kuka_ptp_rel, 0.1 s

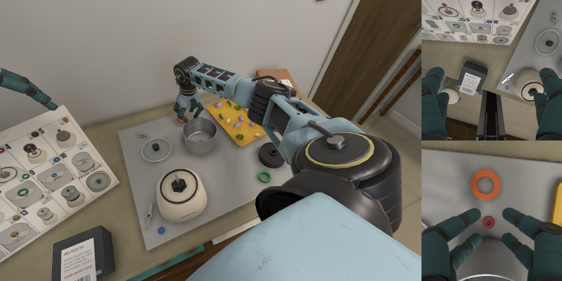R joints 57 45 -57 54 -116 75 -71, 592 -437 79, 15 -4 -99, -27 -96 0, 25, tips 18 -21 131, 19 21 131, -19 21 131, -19 -21 131. L joints 111 -12 -105 23 -65 101 -55, 578 0 380, 0 0 -100, 0 -100 0, 112, tips 19 66 131, 19 -66 131, -19 -66 131, -19 66 131. Torso joints 818. Base. Head -46 50. Camera 108 -58 653, 44 -46 -77, -72 -69 0

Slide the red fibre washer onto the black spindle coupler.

R: PTP_REL {A1 -0.21, A2 -0.41, A3 -0.10, A4 -0.61, A5 -0.09, A6 -0.53, A7 -0.14}
R: GRIP(25.7)
L: PTP_REL {A1 -0.01, A2 -0.03, A3 0.00, A4 -0.06, A5 0.00, A6 0.01, A7 -0.03}
